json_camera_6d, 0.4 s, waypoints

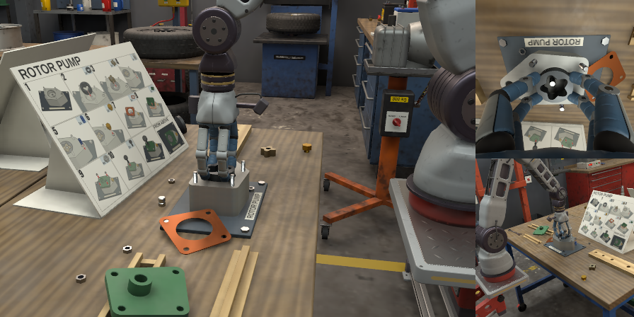R -36 18 898, -1 94 34, -17 33 -93, 43, tips 19 -29 146, 18 30 146, -18 29 146, -18 -29 146. Base. Camera 405, 1 -94 -34
{"arm": {"position": [-0.036, 0.018, 0.898], "rotation": [0.985, 0.067, -0.158, -0.172, 0.333, -0.927], "gripper": 0.043, "thumb": [0.019, -0.029, 0.146], "index": [0.018, 0.030, 0.146], "middle": [-0.018, 0.029, 0.146], "ring": [-0.018, -0.029, 0.146]}, "base": [0.000, 0.000, 0.000]}

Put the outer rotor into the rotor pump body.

{"arm": {"position": [-0.036, 0.018, 0.898], "rotation": [0.987, 0.064, -0.151, -0.163, 0.333, -0.929], "gripper": 0.044, "thumb": [0.019, -0.030, 0.146], "index": [0.018, 0.031, 0.146], "middle": [-0.018, 0.030, 0.146], "ring": [-0.018, -0.030, 0.146]}, "base": [0.000, 0.000, 0.000]}
